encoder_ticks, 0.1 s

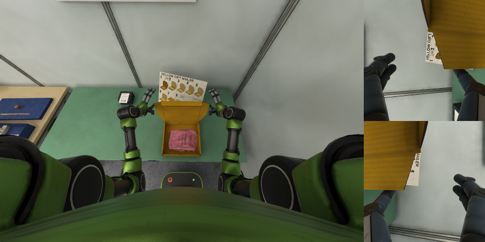R joints 9 -4 114 22 -76 -33, 613 -191 345, 90 41 -17, 15 7 99, 110, tips 0 -64 146, 12 62 147, -12 63 147. L joints 10 -3 113 23 -77 -34, 618 193 344, 89 -43 -18, -16 7 -98, 109, tips 0 64 146, 12 -62 147, -12 -62 147. Torso joints 806. Base. Head 0 62. Camera 98 0 993, 47 0 -88, 0 -100 0
2154,2002,3346,2294,1187,1676,110,0,-64,146,12,62,147,-12,63,147,2163,2016,3332,2307,1172,1658,109,0,64,146,12,-62,147,-12,-62,147,806,0,0,2048,2048,2753

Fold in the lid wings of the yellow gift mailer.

2159,1977,3371,2297,1186,1672,109,0,-64,146,12,62,147,-12,63,147,2168,1992,3358,2310,1169,1655,109,0,63,146,12,-62,147,-12,-62,147,806,0,0,2048,2048,2753
